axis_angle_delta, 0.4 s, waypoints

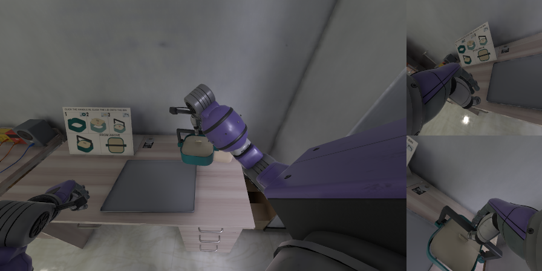R 499 -309 302, 1 0 -100, 81 -59 1, 9, tips 16 32 124, 20 58 125, 4 56 125, -13 53 122. L 492 143 222, 13 -3 -99, -99 1 -13, 13, tips 15 -33 124, 24 -61 125, 6 -61 125, -10 -40 66. Base. Head -36 40. Camera 99 -50 672, 62 -45 -64, -59 -81 0

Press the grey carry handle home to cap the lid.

right position: 1.8 -16.3 2.8; rotation: -0.24 -0.15 -0.96 2.1; gripper: 0.0; thumb: 0.1 3.8 -1.9; index: -0.1 -2.4 -1.1; middle: 0.1 -1.0 -0.6; ring: 0.0 -0.6 -0.2
left position: 0.0 0.0 -0.1; rotation: 0.38 0.91 0.16 0.1; gripper: 1.3; thumb: 0.0 0.0 0.0; index: 0.0 -0.1 0.0; ring: 0.0 0.0 0.0
base: 0.0 0.0 0.0
